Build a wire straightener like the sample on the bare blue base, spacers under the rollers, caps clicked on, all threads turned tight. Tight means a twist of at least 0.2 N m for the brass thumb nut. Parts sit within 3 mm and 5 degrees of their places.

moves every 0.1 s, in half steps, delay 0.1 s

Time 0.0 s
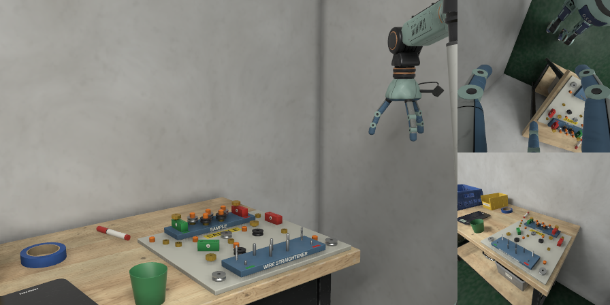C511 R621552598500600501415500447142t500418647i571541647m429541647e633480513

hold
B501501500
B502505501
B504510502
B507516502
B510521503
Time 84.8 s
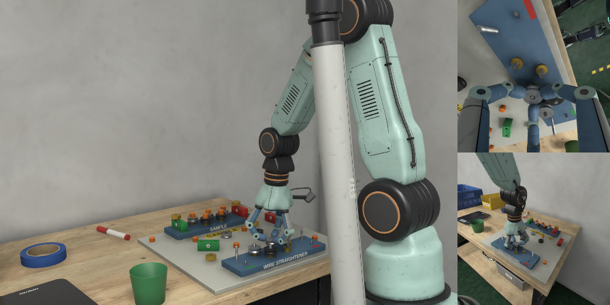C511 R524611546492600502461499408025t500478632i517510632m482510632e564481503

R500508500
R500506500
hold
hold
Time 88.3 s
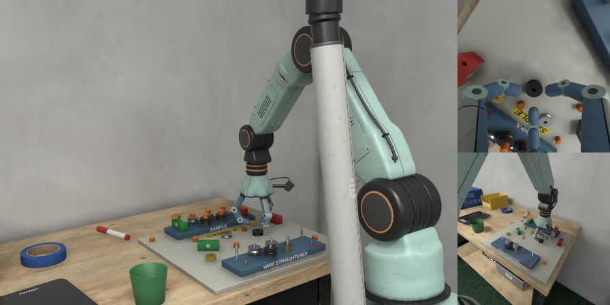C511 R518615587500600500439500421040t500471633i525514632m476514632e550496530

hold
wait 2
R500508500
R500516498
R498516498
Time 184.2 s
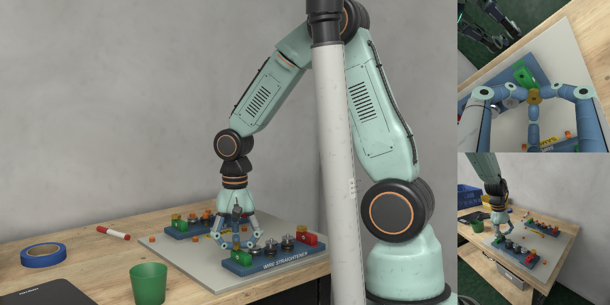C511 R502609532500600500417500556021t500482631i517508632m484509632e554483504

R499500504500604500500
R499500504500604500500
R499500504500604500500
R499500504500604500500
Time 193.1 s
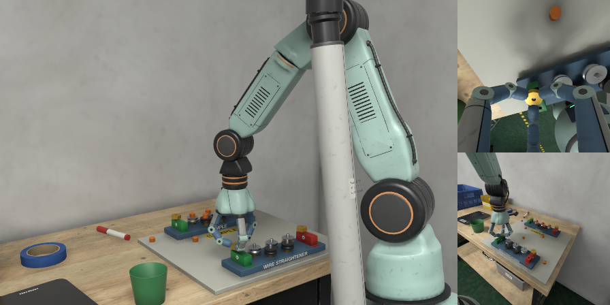C511 R502609532500600499596500473021t500482631i516508632m483509632e554484504

Rt500504498i493498497m507496497
R500500502500496500500t500501500i499500500m501500500
R500500502500490500500t500498500i502501500m498501500
R500500502500482500500t500495500i503502500m497502500
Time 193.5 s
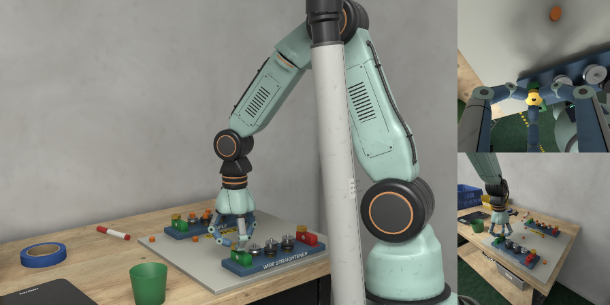C511 R502609532500600499597500474023t500482632i517508632m482510633e554483504

R500500500500466500500i503502499m498501499
R500502500500448500500
R500502500500424500500
R500500500500406502500
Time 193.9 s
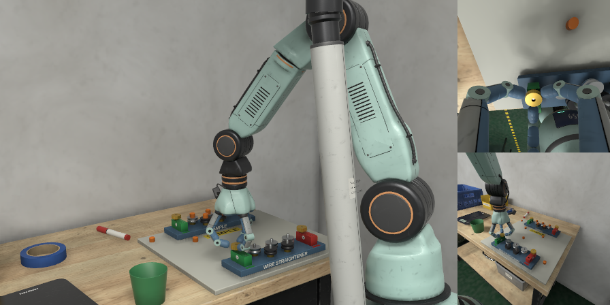C511 R502610532500600500600500505030t500477632i520510632m479511632e554484504

R500500500500400502500
R500500500500398500500i500501501
R500500500500396500500t500499501m500501501
R500500500500396500500i500502501
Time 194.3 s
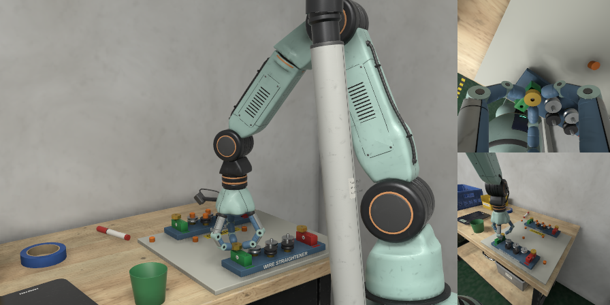C511 R501610532500600500570500572030t500477632i520510632m479511632e554484504

R500500500500396502500
R500500500500396502500
R500500500500396500500
R500500500500398500500i501500500
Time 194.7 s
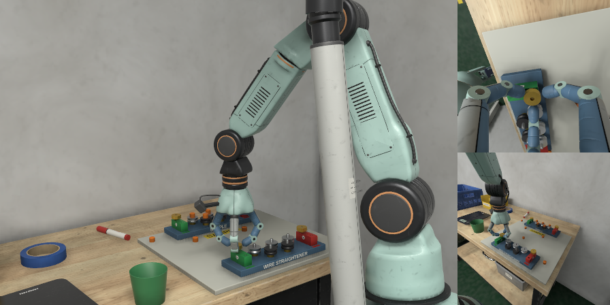C511 R502610532499600500499500600032t500476632i520512633m479512633e554483504

R500500500500398500500
R500500500500396500500
R500500500500398500500
R500500500500396500500
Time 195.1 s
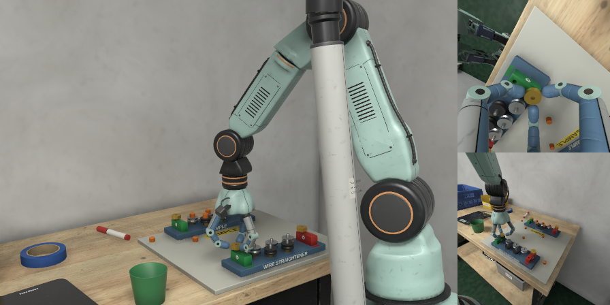C511 R501610532500600500429500571032t500476633i521512633m479512633e554484504

R500500500500396500500
R500500500500398500500
R500500500500396500500
R500500500500398500500
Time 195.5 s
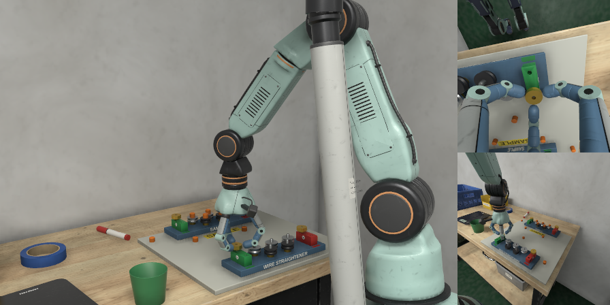C511 R502610532500600500400500502032t500476633i521512633m479512633e554484504

R500500500500396500500
R500500500500396500500
R500500500500396500500
R500500500500396500500
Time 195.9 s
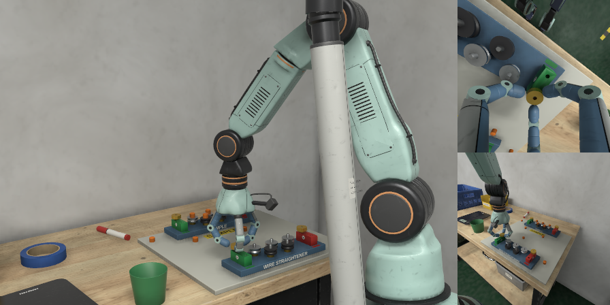C511 R502610532500600500428500431032t500476633i521512633m479512633e554483504

R500500500500396500500
R500500500500398500500
R500500500500396500500
R500500500500400500500
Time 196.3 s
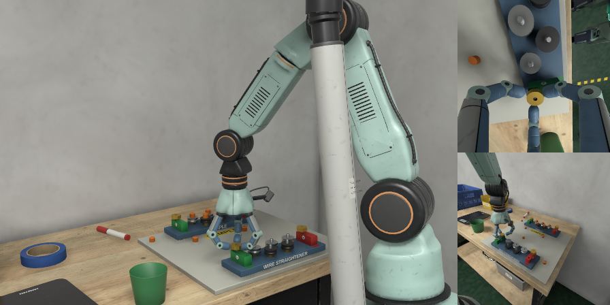C511 R502610532500600500497500400032t500476633i521512633m479512633e554484504

R500500500500416500500
R500500500500438500500t500505500i496498500m504497500
R500500500500468500500
Ri496498500m505497500
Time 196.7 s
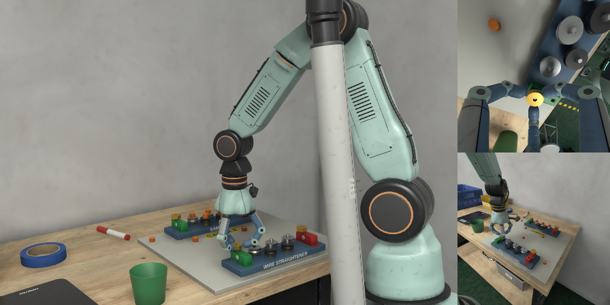C511 R501610532500600500550500413028t500478633i520511633m481511633e554484504

Rt500503500i495498500m500500499
R500500500500508500500t500503500i500500499m500501499
R500500500500526500500t500503500i500500499
R500500500500550500500t500500499i496498498m505498498
